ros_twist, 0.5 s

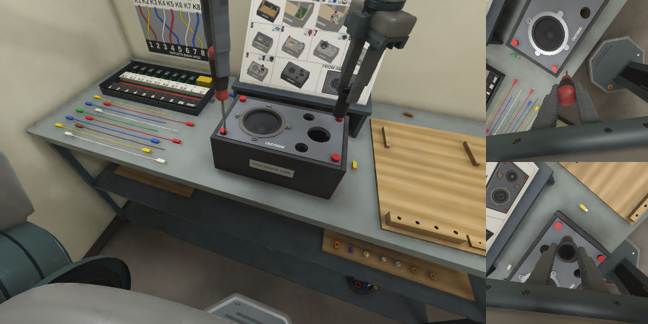R 635 -46 1041, -1 -1 -100, -86 -51 1, 41. L 475 202 1136, 0 -1 -100, -72 -69 0, 28. Base. Camera 127 29 1322, 60 22 -77, 34 -94 0

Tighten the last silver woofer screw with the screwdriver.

right_twist: {linear: {x: 0.036, y: 0.109, z: -0.053}, angular: {x: 0.00, y: 0.00, z: 0.00}}
right_gripper: {position: 0.031}
left_twist: {linear: {x: 0.000, y: 0.001, z: -0.001}, angular: {x: 0.00, y: 0.01, z: 1.33}}
left_gripper: {position: 0.018}
cmd_vel: {linear: {x: 0.000, y: 0.000}, angular: {z: 0.000}}
